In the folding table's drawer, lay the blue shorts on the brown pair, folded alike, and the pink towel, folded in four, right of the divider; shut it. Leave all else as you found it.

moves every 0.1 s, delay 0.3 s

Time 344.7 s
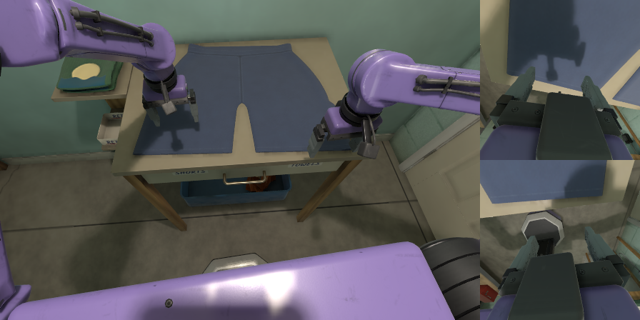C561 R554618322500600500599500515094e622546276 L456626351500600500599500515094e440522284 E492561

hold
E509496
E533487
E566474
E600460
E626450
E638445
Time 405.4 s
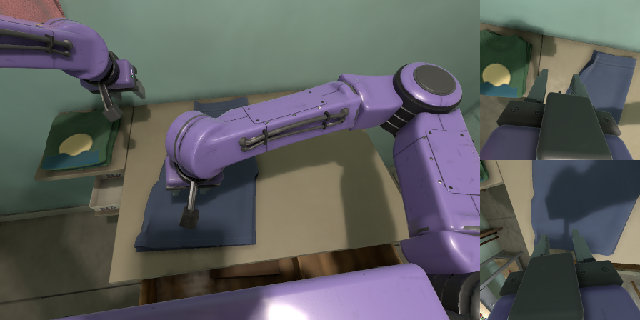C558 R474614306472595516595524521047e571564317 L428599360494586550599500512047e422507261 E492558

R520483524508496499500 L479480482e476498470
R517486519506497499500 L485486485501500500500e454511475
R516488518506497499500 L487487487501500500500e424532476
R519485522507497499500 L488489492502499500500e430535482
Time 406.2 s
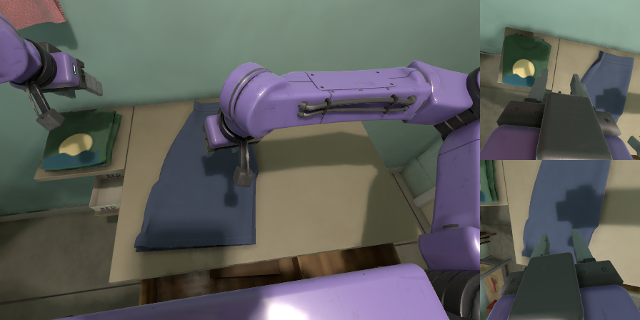C558 R491601324471590531592517535047e591561311 L415585348493582556599499514047e396513241 E492558

hold
R498500500
L499500500501500500500
L501500500
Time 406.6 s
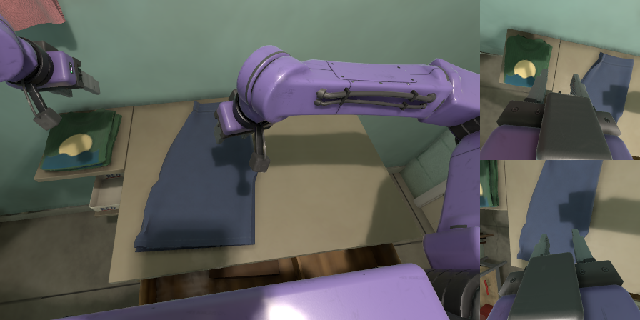C558 R494598327470589534591516538047e593561310 L414585348492582556599500514047e394514241 E492558

hold
R501500500
hold
hold
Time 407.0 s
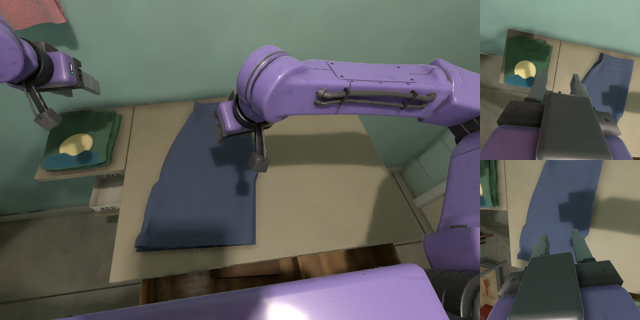C558 R494598328471589534591516538047e593561310 L414585348492582557599500514047e394513241 E492558

hold
hold
E504495
E519475
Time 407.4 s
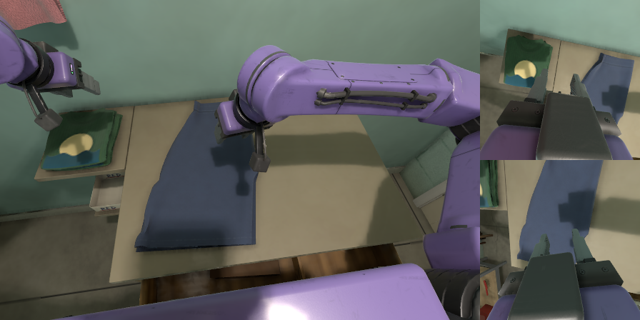C558 R494598328471589534591516538047e593561310 L414585348492582557599500514047e395513241 E492558

E544442
E570408
E589383
E596375
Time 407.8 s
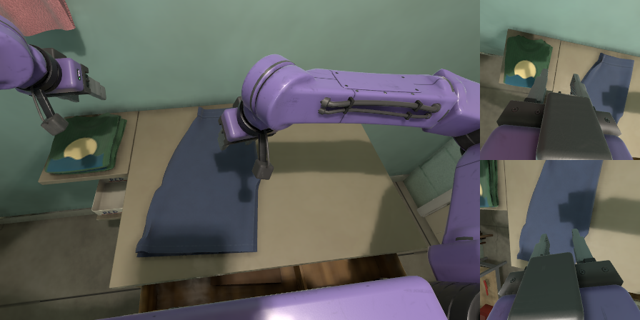C553 R500600326473589536594516532047e598563302 L422587352496582557600500508047e395515246 E496553

E588386
E567414
hold
hold
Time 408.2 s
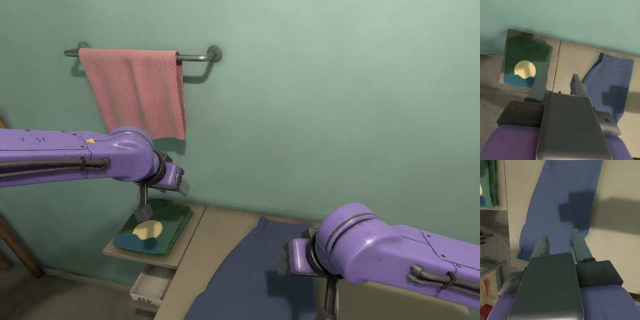C525 R535611315488589543599516495047e617574256 L472598367517582555596500471047e408526278 E517525

hold
hold
hold
hold
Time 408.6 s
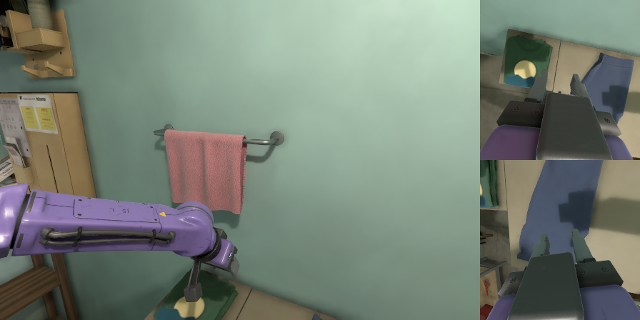C515 R547615309494589544597516482047e620578240 L491602369524582552591500458047e416530290 E525515

hold
B499500502
B495500511
B487500526
L498499499 B479499541
L496498497 B473499554
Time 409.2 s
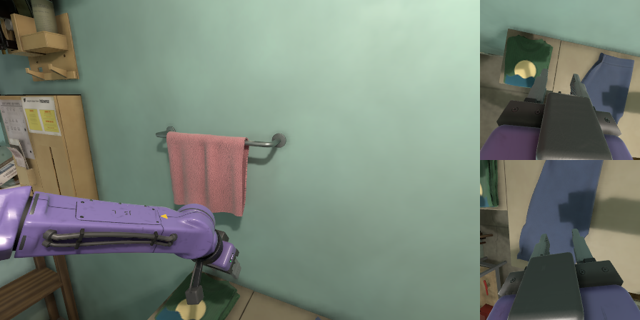C515 R547615308494589544597516482047e620578239 L491602369524582552591500458047e416530290 E525515

R496498498 L495498497 B468498564
B464498571
B462497575
B462497575
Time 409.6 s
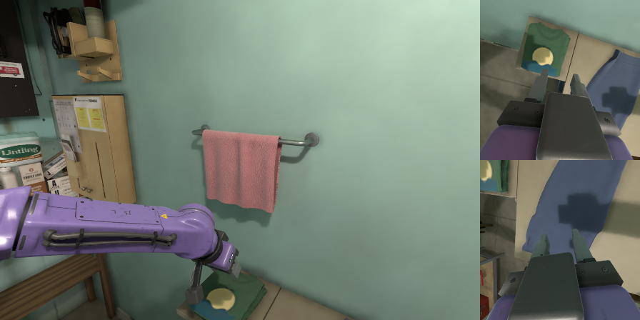C515 R547615309494589544597516482047e620578239 L491602369524582552591500458047e416530290 E525515

L500499499 B464497572
B467498565
B471498556
B477499545
